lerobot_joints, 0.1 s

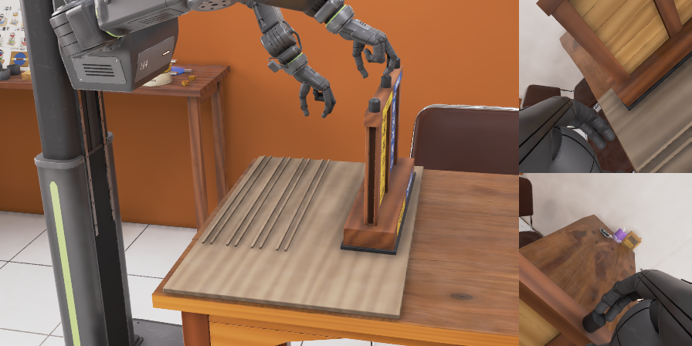R joints 111 13 -111 89 63 -65 87, 613 19 1091, 17 0 -99, 99 1 17, 32, tips 12 17 105, 20 61 106, 5 61 105, -8 34 55, -18 33 49. L joints 90 73 -116 133 33 -59 81, 432 254 919, 0 0 -100, -100 -1 0, 32, tips 13 -17 105, 20 -61 105, 5 -61 105, -8 -34 55, -18 -32 50. Torso joints 752. Base. Camera 828 -1475 1479, -28 88 -38, 96 29 -3
{"right_j1.pos": 111.2, "right_j2.pos": 12.8, "right_j3.pos": -111.1, "right_j4.pos": 88.8, "right_j5.pos": 62.8, "right_j6.pos": -64.6, "right_j7.pos": 86.6, "right_grip.pos": 40, "right_thumb_x.pos": 12.4, "right_thumb_y.pos": 16.8, "right_thumb_z.pos": 104.5, "right_index_x.pos": 20.3, "right_index_y.pos": 61.4, "right_index_z.pos": 105.6, "right_middle_x.pos": 5.5, "right_middle_y.pos": 61.2, "right_middle_z.pos": 105.0, "right_ring_x.pos": -8.1, "right_ring_y.pos": 33.6, "right_ring_z.pos": 55.1, "right_little_x.pos": -17.7, "right_little_y.pos": 32.7, "right_little_z.pos": 49.0, "left_j1.pos": 90.3, "left_j2.pos": 72.9, "left_j3.pos": -116.5, "left_j4.pos": 133.0, "left_j5.pos": 32.8, "left_j6.pos": -59.3, "left_j7.pos": 80.7, "left_grip.pos": 40, "left_thumb_x.pos": 12.6, "left_thumb_y.pos": -16.6, "left_thumb_z.pos": 104.7, "left_index_x.pos": 19.7, "left_index_y.pos": -61.2, "left_index_z.pos": 105.3, "left_middle_x.pos": 5.2, "left_middle_y.pos": -61.4, "left_middle_z.pos": 105.1, "left_ring_x.pos": -8.4, "left_ring_y.pos": -33.9, "left_ring_z.pos": 55.4, "left_little_x.pos": -17.6, "left_little_y.pos": -32.3, "left_little_z.pos": 50.0, "t1.pos": 752.3, "forward.pos": 0.0, "left.pos": 0.0, "turn_left.pos": 0.0}

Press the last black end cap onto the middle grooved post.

{"right_j1.pos": 110.0, "right_j2.pos": 12.4, "right_j3.pos": -112.4, "right_j4.pos": 88.6, "right_j5.pos": 61.5, "right_j6.pos": -63.6, "right_j7.pos": 87.9, "right_grip.pos": 40, "right_thumb_x.pos": 12.5, "right_thumb_y.pos": 16.8, "right_thumb_z.pos": 104.5, "right_index_x.pos": 20.3, "right_index_y.pos": 62.2, "right_index_z.pos": 105.6, "right_middle_x.pos": 5.5, "right_middle_y.pos": 61.4, "right_middle_z.pos": 105.4, "right_ring_x.pos": -8.1, "right_ring_y.pos": 33.9, "right_ring_z.pos": 55.0, "right_little_x.pos": -17.5, "right_little_y.pos": 32.8, "right_little_z.pos": 49.0, "left_j1.pos": 90.4, "left_j2.pos": 72.7, "left_j3.pos": -116.5, "left_j4.pos": 132.7, "left_j5.pos": 33.1, "left_j6.pos": -59.2, "left_j7.pos": 80.6, "left_grip.pos": 40, "left_thumb_x.pos": 12.8, "left_thumb_y.pos": -16.1, "left_thumb_z.pos": 105.2, "left_index_x.pos": 19.7, "left_index_y.pos": -60.6, "left_index_z.pos": 105.2, "left_middle_x.pos": 5.2, "left_middle_y.pos": -61.4, "left_middle_z.pos": 105.1, "left_ring_x.pos": -8.5, "left_ring_y.pos": -34.0, "left_ring_z.pos": 55.0, "left_little_x.pos": -18.0, "left_little_y.pos": -32.4, "left_little_z.pos": 49.4, "t1.pos": 751.9, "forward.pos": 0.0, "left.pos": 0.0, "turn_left.pos": 0.0}
